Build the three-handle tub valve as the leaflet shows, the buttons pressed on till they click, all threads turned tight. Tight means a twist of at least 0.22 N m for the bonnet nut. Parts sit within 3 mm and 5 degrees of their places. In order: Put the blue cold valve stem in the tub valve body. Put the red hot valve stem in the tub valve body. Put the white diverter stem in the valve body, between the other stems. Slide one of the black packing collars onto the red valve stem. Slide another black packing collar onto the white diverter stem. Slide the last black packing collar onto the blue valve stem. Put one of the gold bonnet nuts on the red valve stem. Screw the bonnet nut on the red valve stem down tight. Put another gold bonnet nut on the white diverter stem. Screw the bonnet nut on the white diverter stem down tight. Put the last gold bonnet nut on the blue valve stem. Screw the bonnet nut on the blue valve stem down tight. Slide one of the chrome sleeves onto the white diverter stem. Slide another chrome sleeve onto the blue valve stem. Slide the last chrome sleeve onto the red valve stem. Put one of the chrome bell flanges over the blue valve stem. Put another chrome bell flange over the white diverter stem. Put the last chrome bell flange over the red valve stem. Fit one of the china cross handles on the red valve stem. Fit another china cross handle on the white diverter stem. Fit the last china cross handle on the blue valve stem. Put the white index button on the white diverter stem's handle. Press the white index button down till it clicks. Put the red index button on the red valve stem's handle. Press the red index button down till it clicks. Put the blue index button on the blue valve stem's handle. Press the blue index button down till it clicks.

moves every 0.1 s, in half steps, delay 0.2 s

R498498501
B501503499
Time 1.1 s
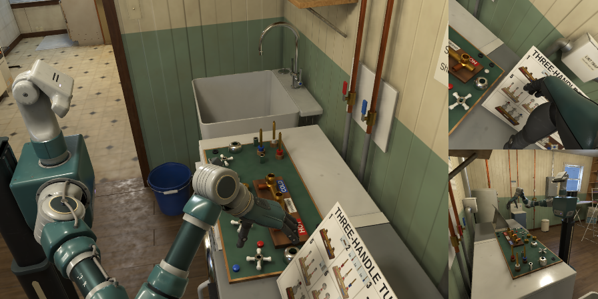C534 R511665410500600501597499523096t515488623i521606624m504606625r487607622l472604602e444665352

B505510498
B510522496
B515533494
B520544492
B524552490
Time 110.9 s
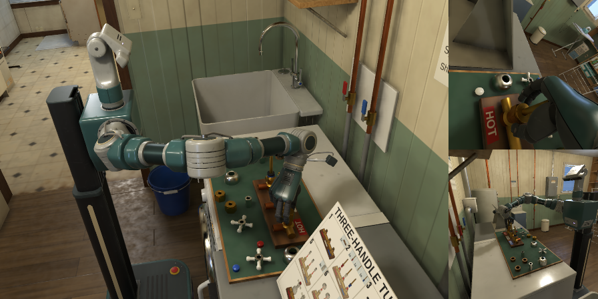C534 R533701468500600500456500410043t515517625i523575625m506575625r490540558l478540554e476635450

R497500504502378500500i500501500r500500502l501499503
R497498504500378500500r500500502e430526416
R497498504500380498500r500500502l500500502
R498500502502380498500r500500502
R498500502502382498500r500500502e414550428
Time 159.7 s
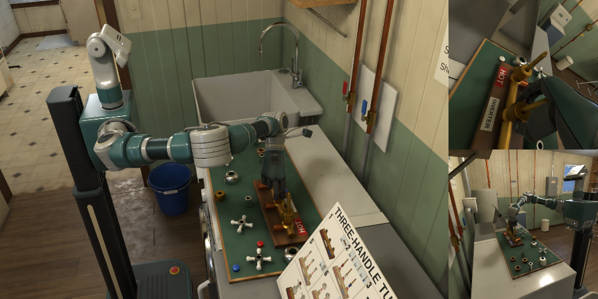C534 R529701494501600500484500401028t513524624i525568625m506567624r490543556l478542551e480633458

R498498498500568500500
R498498498500566500500
R498498498500566500500t512535487
R496498499498554500500
R496496499498538500500t517535487
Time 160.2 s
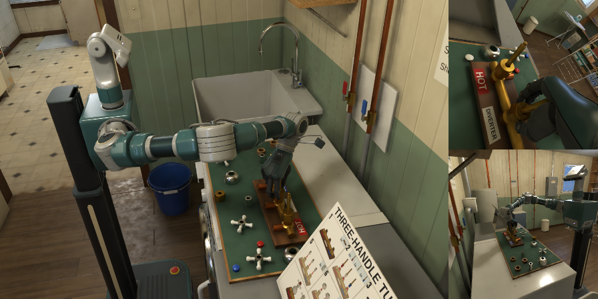C534 R529702494501600500435501424028t508525624i525567625m507568625r490543556l478542551e483633464

R496498501500488500500
Rt520535487
hold
Rt517535486i495483494
hold
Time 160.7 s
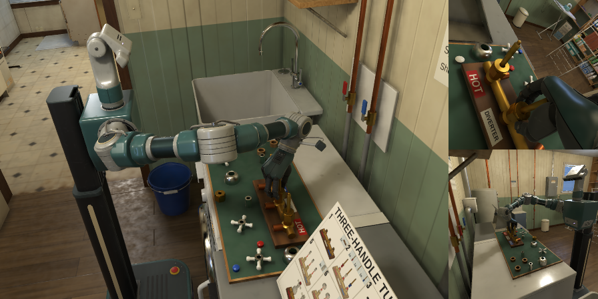C534 R529701494501600500430501429028t510524624i526567625m507567624r490543556l478542551e483635465

Rt512522494i497490497m499491497
Rt502504500i501498500m500498500
Rt500499500i501500500m500501500
Rt501499500i501501500m501502500
Rt501499500i500502500m500502500
Rt502499500i500503500m500503500
Rt504494500i499507500m500507500r500499502l500499502
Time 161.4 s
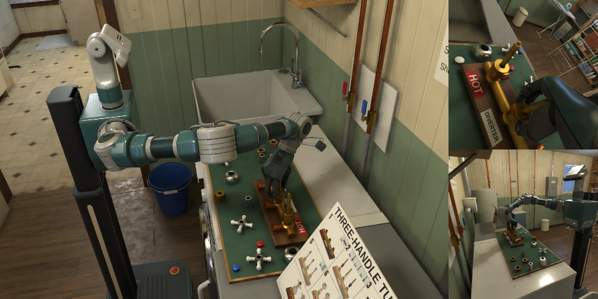C534 R529701494501600500430501429032t508521624i526568625m506569625r490543556l478542551e483635464

Rt506493500i499507500m500507500r500499504l501498503
Rt507495500i499505500r501497505l501498506
Rt503499500i499502500r500499506l500499503
R497492504i499502500m500501500r500500504l500500502
R498474502r500501503l500500502
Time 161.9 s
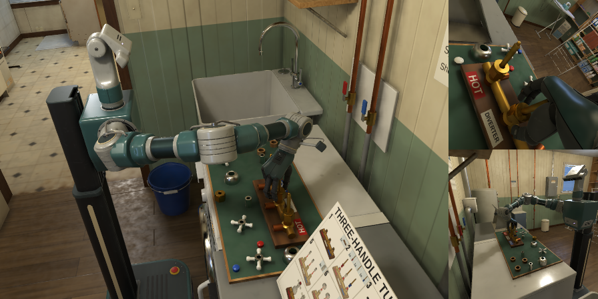C534 R529702493500600500429500430047t514515624i525576625m507576625r490541560l478540554e483635464

R495456503500496500500r500500502e491468505
R485450508500488500500r500500502e487454504
R467458515500478500500l501500502e484458496
R450470521500470500500r500500501e480466483
R440484523500464500500
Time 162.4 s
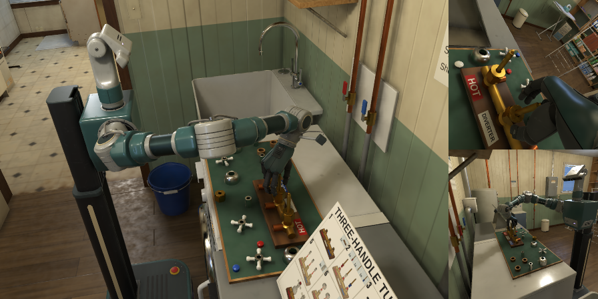C534 R528695494500600500431501427047t515515624i524578625m507577625r490540565l478540558e482629465

R435498526500460500500
R435514528500460500500
R435524528500462500500
R437528529500462500500
R437530527500460502500
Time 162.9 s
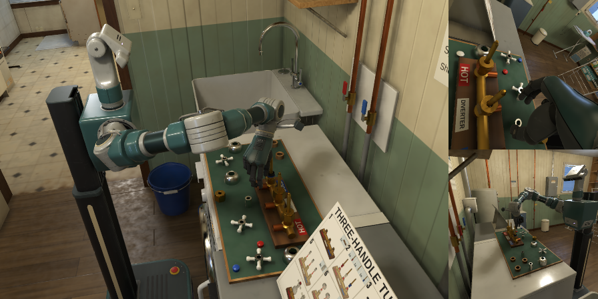C534 R514692499501600500457501410047t515515624i524578625m507577625r490540566l479540559e477623460

R439532525500460502500
R438534525500462500500
R438534525500462500500
R437532527500462500500e506500513
R439528527500460500500
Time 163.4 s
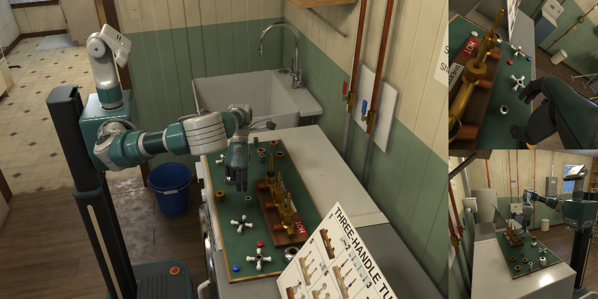C534 R499700506501600500489500401047t515515624i524578625m507577625r490540566l479540559e477624459

R441522527500460500500
R444516524500464502500
R455510519500470502500
R468504513500478500500
R483502507500488500500
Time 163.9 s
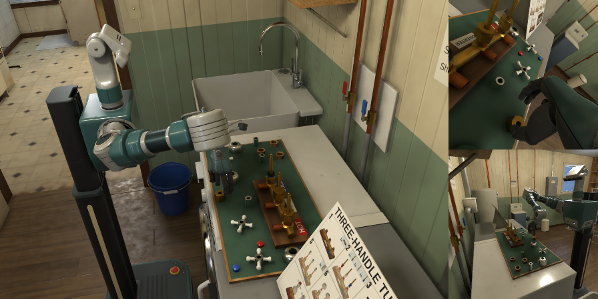C534 R485707512501600500523500403047t515515624i524578625m507577625r490540566l479540559e479624464

hold
hold
hold
R496514499500502500500
R494530497t500501500i500499500
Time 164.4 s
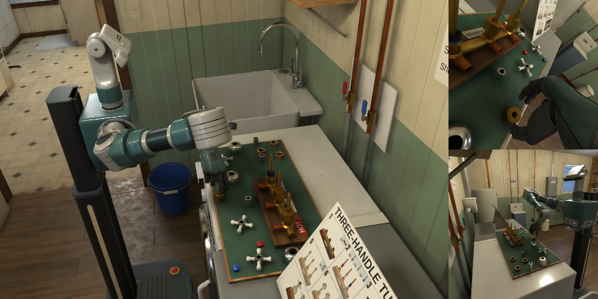C534 R481708513501600500533500405047t515515624i524578625m507577625r490540566l479540559e480624466

R494540497500502500500
R496536499
R498528502
R498518502
R498510502
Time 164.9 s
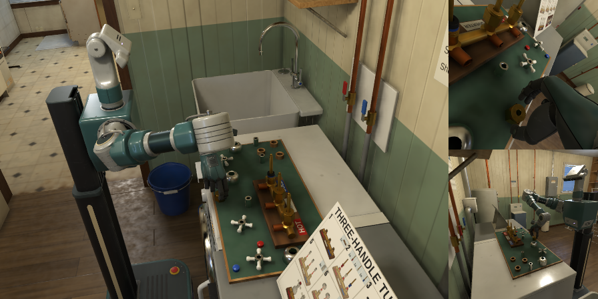C534 R480715513500600500532500405046t515516624i524577625m507577625r490540566l479540559e482628467

hold
hold
Rt500503500i500497500m500498500
Rt500505500i500495500m500496500
Ri500495500m500496500
Rt500504500i500495500m500496500
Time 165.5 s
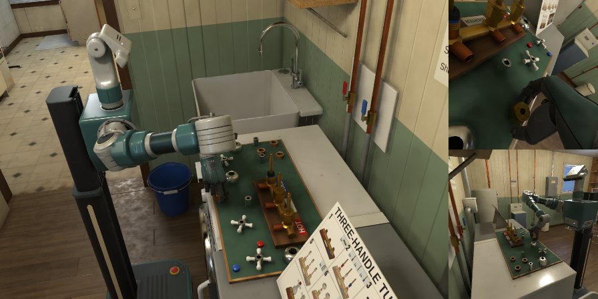C534 R480717513500600500531500405045t515516624i524576625m507577625r490540566l479540559e483630468

Rt500504500i500495500m500496500
Ri500495500m500496500
Rt500504500i500499500m500496500
Rt500499500m500496500
Rt500504499i499497499m500499499
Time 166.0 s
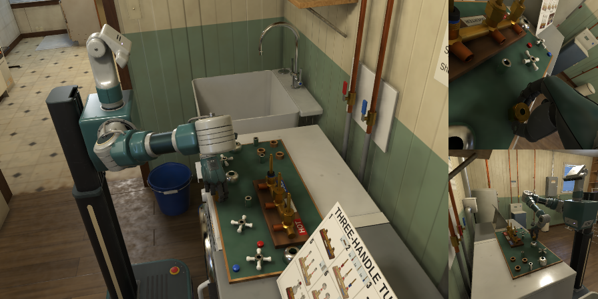C534 R480717513500600500531500405033t515522624i524569626m507571625r490540566l479540559e483630468

Rt501512497i499492498m500496498r500500498l500500498
Rt502521495i499489497m499493497r500500497
Rt502522494i499489497m499491497l501500497
R498496502r500500497
R498486502i498488497m500491497r500500497l501501498
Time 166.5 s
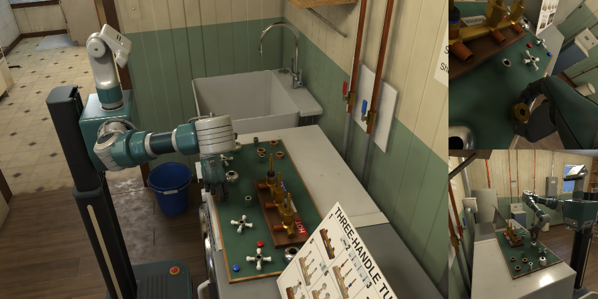C534 R480717513500600500531500405031t515523624i524568625m507569625r490540564l479540558e483630468

R500476502l500500498e491478495
R502472502500492500500r500500497l500500498e489476492
R504472503500482500500
R510470503500470500500r500501497l500501498
R514466504500464500500
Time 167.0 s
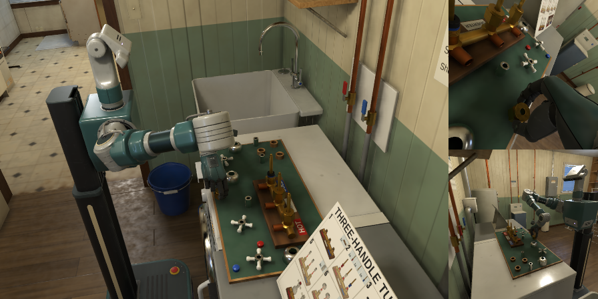C534 R480714513500600500533500406030t515524624i523568625m506569624r490540560l479540555e481627467

R517462505500462498500
R519458505500462498500r500501498l500501498
R521458505500462500500
R521458505500462500500
R523460506500462498500r499501499
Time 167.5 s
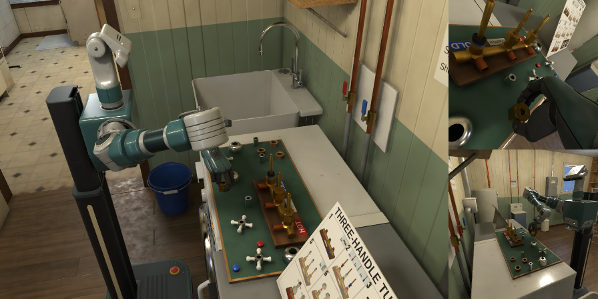C534 R484705513501600500559500419030t515524624i523568625m506569624r490541557l478541552e477621461

R523460506500462498500
R525460506500462500500e468486459
R528460504500462500500e466490458
R528462504500462498500
R527464506500462498500
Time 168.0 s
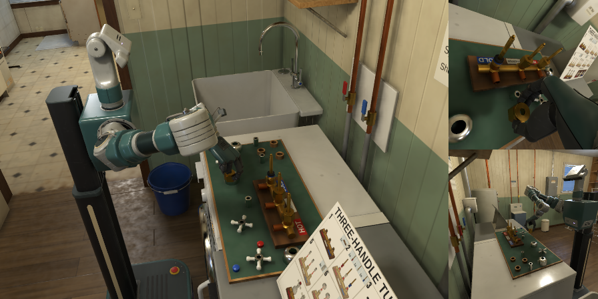C534 R491695514500600500582500443030t515524624i523568625m506569624r490542556l478542551e470617452

R529464507500462500500
R531464507500460500500
R531464507500460498500
R532466505500462498500
R532466505500462500500
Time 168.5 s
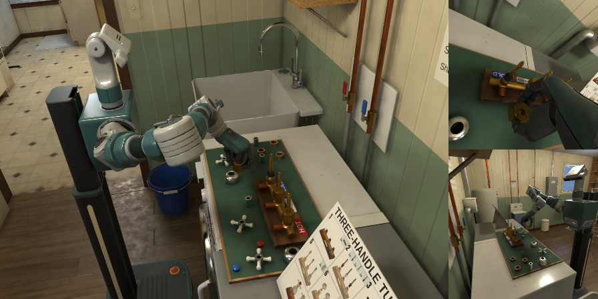C534 R499686515500600500596500473030t515524624i523568625m506569624r490542556l478542551e463618442

R534468505500462500500
R535470507500462498500e481510477
R535472507500462498500
R537472508500462500500
R538474506500462500500
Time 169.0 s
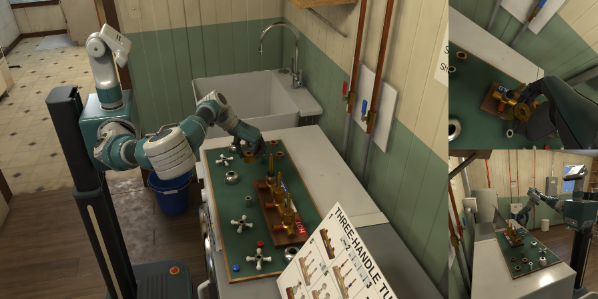C534 R507678516501600500600499505030t515524624i523568625m506569624r490542556l478542551e458621435

R540478506500462500500
R540482506500460498500
R542486506500460498500
R538492506500462498500
R529496507500468500500
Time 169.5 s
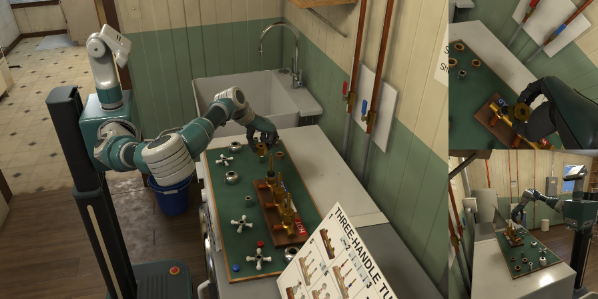C534 R518673517500600500593500538030t515524624i523568625m506569624r490542556l478542551e457624433

R521500505500474500500e508508503
R512500504t501520494r500501500
hold
hold
R495508503
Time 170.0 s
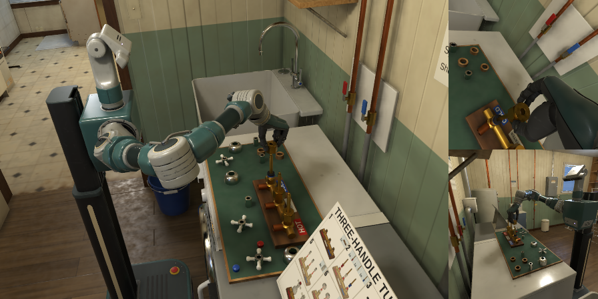C534 R525672518500600500580500560030t515524624i523568625m506569624r490542556l478542551e460626434

R495518505
R495526505500498500500
R495526503
R496532501500500500500
R498542502
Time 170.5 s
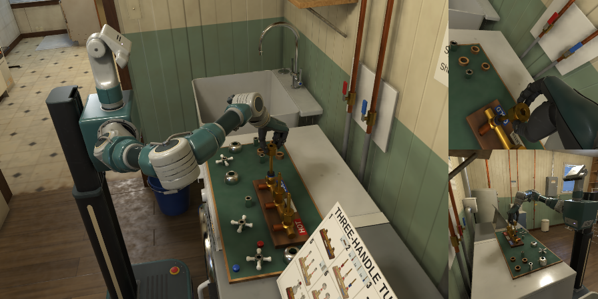C534 R525675519500600500580500560030t514524624i523568625m507569624r490543556l478542551e460627434

R497554504
R498562502e507520497
R496564501e506518499
R498560502e506516499
R498548502
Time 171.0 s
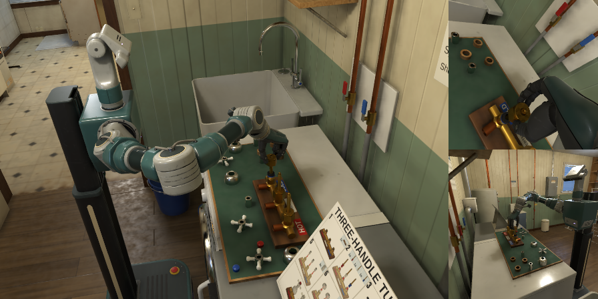C534 R525687519500600500580500560030t514524624i523568625m507569624r490543556l478542551e462631434

R498536502
R498524502
R498516502
R498510500
hold
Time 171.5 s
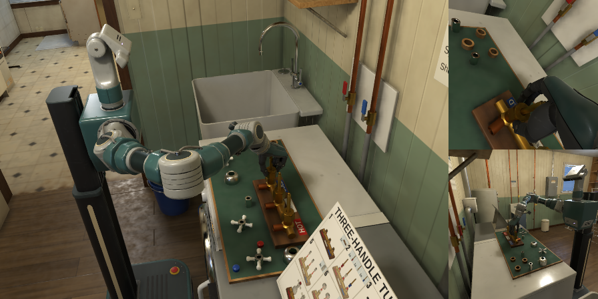C534 R525698519500600500580500560030t514523624i523568625m506569624r490543556l478542551e463635434

hold
R498498502500500500500
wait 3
R496502501498536502500t503520495i499489497e510518503
R496502499498572502500
R496504499498596500500
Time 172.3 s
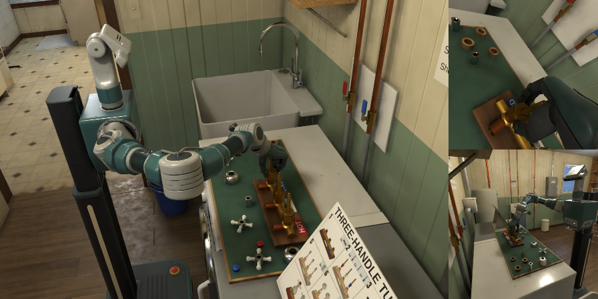C534 R525699519501600500580499560030t514524624i523568625m507569624r490543556l478542551e463635434

R496504499498608500500
R496504499498618500500
R496502499498624500500
R496502499498624500500
R496502499498624502500
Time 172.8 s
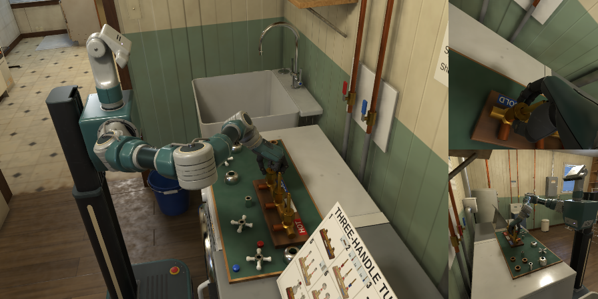C534 R525699519500600501599500486030t515524624i524568625m507569624r490543556l478542551e472635444

R496504499498622502500e539478603
R496502499498622502500e526456607
R496502501498622502500e517458600
R496502501500624500500e516488581
R496500501500624500500
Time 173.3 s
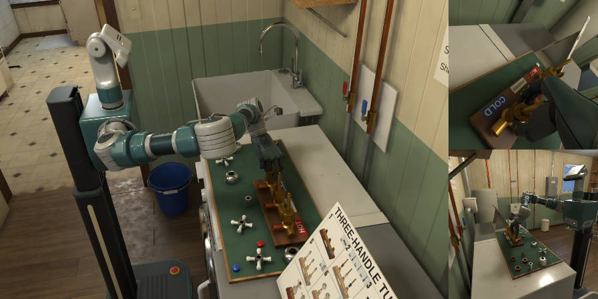C534 R525700519501600501538500408030t515524624i524568625m507569624r490543556l478542551e483630469

R496502501500622500500
R498502502500612502500t502512498i499494499m499495499
R498502502500590502500t500501500i500499500m500499500
R498502502500562502500t500499500i500501500m500501500
R498502502500532500500t501499500i500502500m500502500e502506502
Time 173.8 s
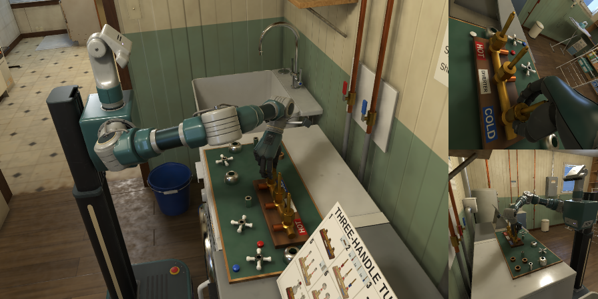C534 R525700519501600500440501420030t514524624i524568625m507569624r490543556l478542551e487632481

R498502502500490500500t501498500i500502500m500502500
R498498502500438498500t501498500i500503500m500502500
R495498503500398498500t501496500i500504500m500503500
R496496501500380500500t500498500
R498498502500378500500i500503500r500499502l500499501e484464473
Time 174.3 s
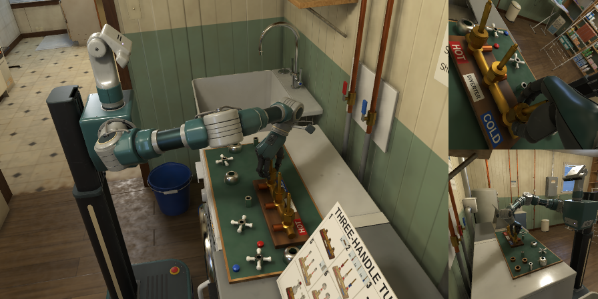C534 R525700518500600500432500427036t515520624i524571625m507572625r490543556l478542551e487633482

R498500500500380500500i500502500m500501500r500497503l500498504
R498500502500380500500r500497504l500499503
R498500502500380500500i500501500m500501500r500499506
R498498502500380500500r500500505l501499504e466484418
R498498502500380500500t500499500r500500504l501499504
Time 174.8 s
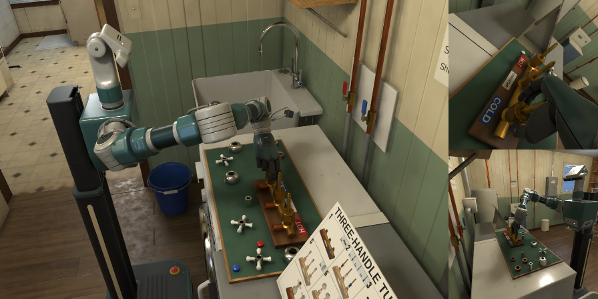C534 R525700519500600500528500404042t515518624i524575625m507575625r490540559l478540554e483625473

R498498502500380500500l501499504
R498500502500380500500r500500502e449516397
R498500502502382498500t500505500i500495500m500496500l500500502
R498498502502390498500
R500498502502400498500i500495500m500496500
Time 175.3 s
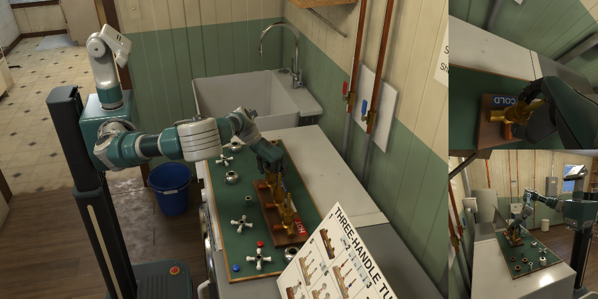C534 R525700519500600499597500476043t515518624i524575625m507575625r490540565l479539559e473624451

R502498502502414500500t500504500i499500500m500496500e471536451
R502498502502432500500t500499500i500499500m500501500
R500498502502460500500t501507499i499496499m500497499r500500499l501500499
R498500502500488500500t501513497i499492498m500495498r500500497l501500497
R496502501500530500500t501511498i499495499e506520499
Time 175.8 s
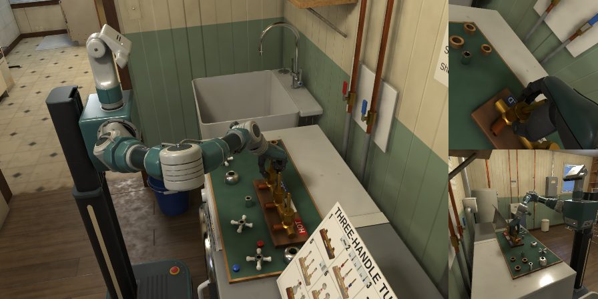C534 R525700519500600500584500554034t515522624i524571625m506571625r490540566l478539560e464631436

R496500501498566500500t501512497i500495499m500494498r500500497l501500497e519524509
R498500500500592500500t502513497i499494499m500493498r500500497l501500497
R498500500498606500500t503515497i499492499m500492498
R498500502498616500500t503516496i499491498m500491498r500500497l500500498e555476579
R498500502498622500500t503518495i499490497r500501497l500500498
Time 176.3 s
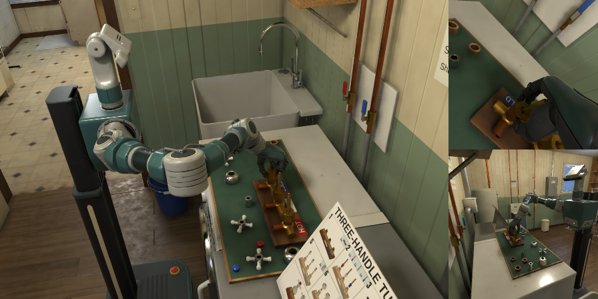C534 R525700519500600500596500527030t514525624i524569625m506571624r490540562l479539556e467635437

R500500500498624500500l500500498
R498500500498622500500r500501498l500501498
R498500500498622502500e542498597
R498500500498622502500i498492498r500501498e529480598
R498498500498624502500e522476594
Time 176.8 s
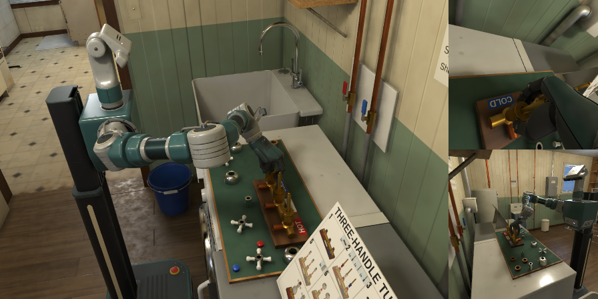C534 R525700519501600501573500432029t514525624i524568625m506569625r490541558l479540553e480631459

R498498500498624500500l500501499e516488579
R498498500498622500500r499501499
R498498500500622500500e516526541
R498498500500614500500t502511498i499495499m500496499r500501500
R498498500500594500500t500502500i500499500m500499500r501500500
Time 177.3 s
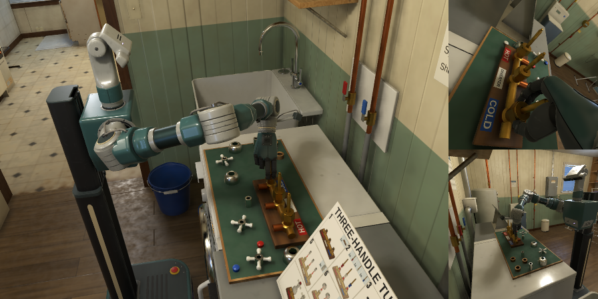C534 R525700519501600500478500402029t514524624i524568625m506569625r490542556l478541551e485629479

R498498500500566502500t500499500i500501500m500501500r501499500
R498498500502534500500t501499500i500502500m500502500
R498500500502496500500t502499500i500503500m500502500
R498500500500442500500t502499500i500503500m500503500
R496498501500402500500t502497500i500503500m500503500
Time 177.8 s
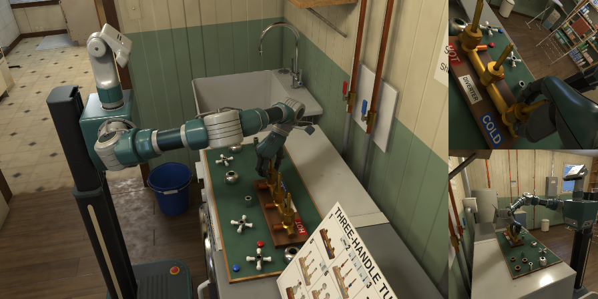C534 R525700519500600500421500439033t512521624i524569625m506570625r491542556l478541551e487634481

R495498503500382500500e488466488
R498498502500380500500i500502500m500502500r500499502l500499501
R498500500500378500500i500502500r499501504l501497503
R498500500500380500500m500501500r499499505l500498505
R498498500500380500500m500501500e472474433
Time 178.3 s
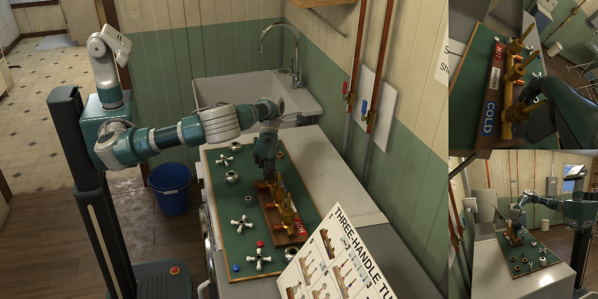C534 R524700519500600500485500401040t515518624i524573625m506574625r491541556l478541551e485628479

R500498502500380500500i500501500r500498504l500500502
R497498504500378500500l501500502
R498500502500380500500r500500502e455504400
R498500502502380500500r500500502l501500502
R500498502502382500500t500504500i500496500m500496500r500501503l500500503
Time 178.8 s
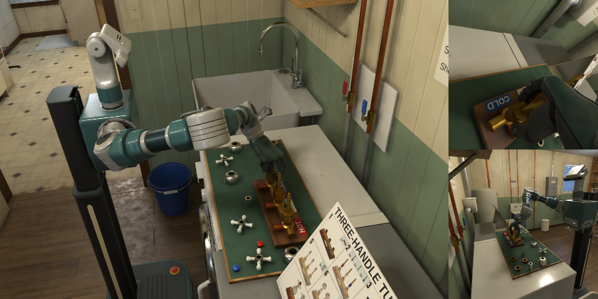C534 R525700519500600500578500437042t515518624i524575625m506576625r490539563l478539556e478623461

R500498502502390498500t500505500m500495500e450528415
R500498502502398498500
R500500502502412498500t500504500i500501500m500495500e468538446
R502498502502430498500t500503500m500499500
R502498500502458500500t500506499i499498500m500497499r500500499l500501499
